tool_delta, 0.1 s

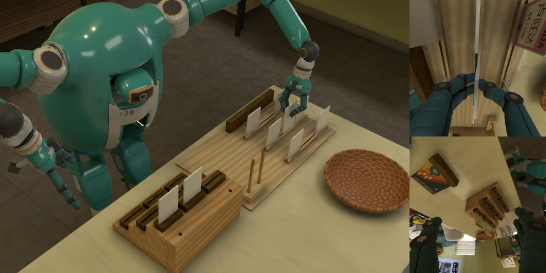R -272 931 930, 46 88 14, -31 1 95, 126, tips 0 -75 146, 12 74 147, -12 74 147. L 364 1166 1551, -12 98 -16, 77 -1 -64, 0, tips 0 7 145, 12 -8 146, -12 -8 146. Base. Camera 2025, 3 64 77, 100 -5 0

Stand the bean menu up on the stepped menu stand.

R500500501t500500500i500500500m500500500 L471518485501500500500t500477486i500518491m500518491
